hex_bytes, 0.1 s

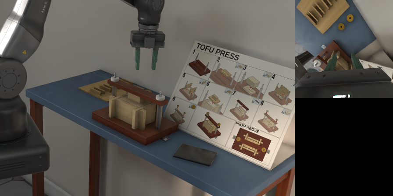R 30 529 1543, 0 100 0, 98 0 19, 46. Camera 698, 3 39 92, 100 -7 0

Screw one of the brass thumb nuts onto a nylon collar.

9027F38808017E87D4955
